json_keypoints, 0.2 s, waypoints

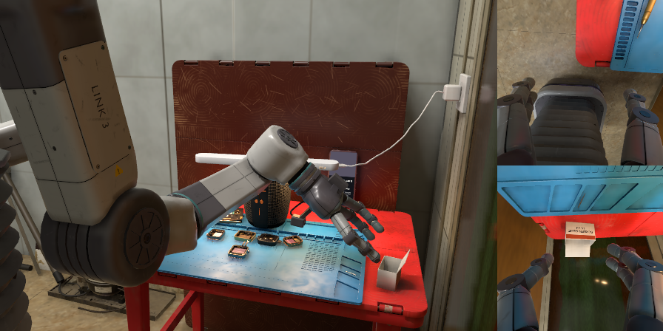R 519 -566 76, 1 -76 -65, 100 1 0, 80, tips 0 -49 146, 12 48 147, -12 48 147. L 411 -51 60, -1 0 -100, 0 -100 0, 126, tips 0 75 145, 12 -74 147, -12 -74 147. Camera -197 -550 419, 92 27 -28, 28 -96 0
{"right": {"points": [518.2, -474.6, 154.1, 469.1, -566.4, 76.3, 568.9, -565.2, 75.9], "thumb": [0.0, -49.1, 145.8], "index": [11.5, 47.8, 146.8], "middle": [-11.5, 47.7, 146.7]}, "left": {"points": [411.4, -51.6, 180.2, 410.7, -124.2, 60.0, 410.7, 21.9, 60.5], "thumb": [0.0, 75.1, 145.4], "index": [11.5, -74.1, 146.5], "middle": [-11.5, -74.1, 146.5]}}

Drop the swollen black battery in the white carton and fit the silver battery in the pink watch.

{"right": {"points": [518.6, -476.1, 152.6, 469.0, -568.2, 75.2, 569.4, -567.3, 75.0], "thumb": [0.0, -49.4, 145.8], "index": [11.5, 48.1, 146.8], "middle": [-11.5, 48.1, 146.7]}, "left": {"points": [411.3, -51.5, 180.2, 410.6, -124.1, 60.0, 410.6, 22.0, 60.5]}}
